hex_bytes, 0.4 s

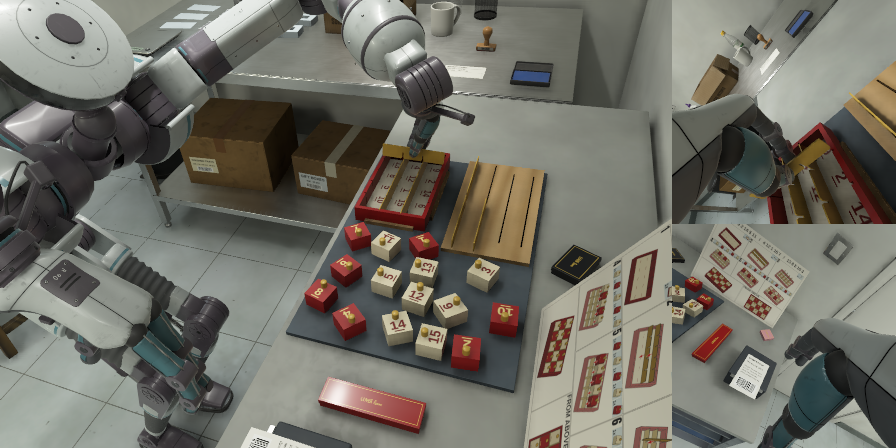R -259 481 345, -1 100 0, 93 1 -36, 119, tips 21 -14 152, 30 130 154, 6 130 155. L 119 681 1046, -26 96 12, -33 3 -94, 0, tips 21 -48 153, 33 -67 154, 9 -67 154. Base. Camera 765, -6 65 76, 100 9 0

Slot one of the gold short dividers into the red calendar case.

8008008008008008000008008008008008008008008008008198128238007A8844FFB800800800800800800800800800800800800
